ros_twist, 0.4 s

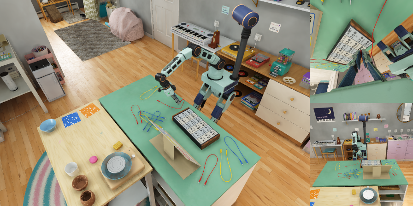R 548 68 214, -38 28 -88, -61 -80 1, 8. Base. Camera 1349 975 1342, -39 -62 -68, -81 58 -6

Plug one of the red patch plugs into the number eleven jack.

twist: {linear: {x: -0.047, y: 0.173, z: -0.144}, angular: {x: 0.39, y: 0.45, z: -0.28}}
gripper: {position: 0.000}
cmd_vel: {linear: {x: 0.000, y: 0.000}, angular: {z: 0.000}}
